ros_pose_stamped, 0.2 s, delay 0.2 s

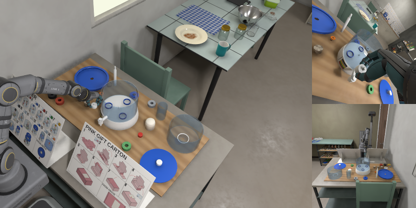R 569 32 200, 0 0 -100, 97 -23 0, 24, tips 13 20 104, 19 56 105, 5 57 105. Base. Camera -44 -706 1317, 57 34 -75, 62 -78 11
pose: {position: {x: 0.5686, y: 0.0322, z: 0.2000}, orientation: {x: 0.783, y: 0.622, z: 0.001, w: 0.001}}
gripper: {position: 0.0235}
thumb: {thumb_x: 0.0127, thumb_y: 0.0202, thumb_z: 0.1044}
index: {index_x: 0.0195, index_y: 0.0559, index_z: 0.1047}
middle: {middle_x: 0.0048, middle_y: 0.0568, middle_z: 0.1048}
base: {forward: 0.0000, left: 0.0000, turn_left: 0.000}

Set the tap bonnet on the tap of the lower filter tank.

pose: {position: {x: 0.5741, y: -0.0057, z: 0.1578}, orientation: {x: 0.866, y: 0.501, z: -0.004, w: 0.009}}
gripper: {position: 0.0087}
thumb: {thumb_x: 0.0128, thumb_y: 0.0285, thumb_z: 0.1026}
index: {index_x: 0.0195, index_y: 0.0527, index_z: 0.1039}
middle: {middle_x: 0.0047, middle_y: 0.0522, middle_z: 0.1032}
